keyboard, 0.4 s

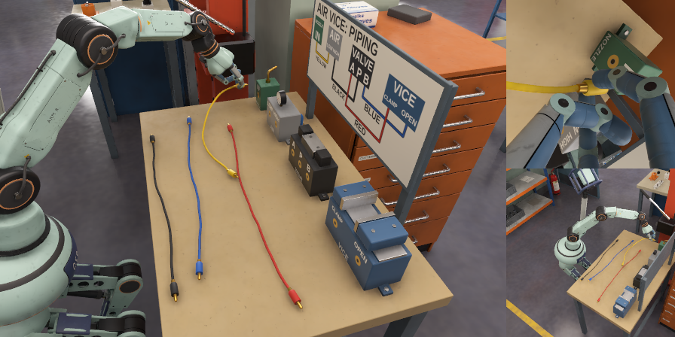R -48 606 1161, 51 84 16, 80 -54 26, 20, tips 0 28 101, 13 3 143, -12 2 143. Base. Camera 711, 0 64 76, 100 -1 0

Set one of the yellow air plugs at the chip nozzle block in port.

> d14 f10 w1 e1 x15
